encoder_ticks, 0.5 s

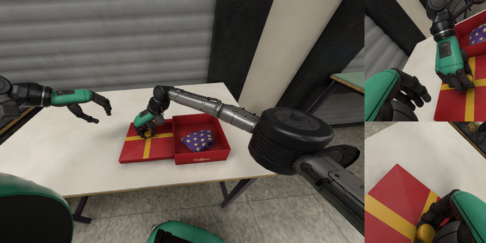R joints 88 -16 -91 51 108 -59 -51, 428 269 867, 2 0 -100, -33 95 -1, 14, tips 15 30 124, 21 59 126, 4 58 125, -13 52 121, -27 54 109. L joints -44 61 66 118 111 -66 -39, 387 407 990, 19 -17 -97, -76 60 -25, 34, tips 15 -22 125, 21 -71 125, 4 -71 125, -12 -71 122, -28 -73 109. Torso joints 229. Base. Head 15 37. Camera 146 23 1282, 68 21 -71, 26 -97 -4
3047,1869,1012,2629,3277,1379,1470,14,15,30,124,21,59,126,4,58,125,-13,52,121,-27,54,109,1548,2737,2800,3393,3307,1300,1601,34,15,-22,125,21,-71,125,4,-71,125,-12,-71,122,-28,-73,109,229,0,0,2048,2218,2469

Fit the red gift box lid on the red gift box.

3142,1886,1067,2666,3311,1314,1529,0,16,40,122,21,52,124,4,56,124,-13,52,121,-27,54,109,1548,2737,2800,3394,3307,1300,1602,34,15,-22,125,21,-72,125,4,-71,125,-12,-71,121,-28,-73,109,229,0,0,2048,2218,2469
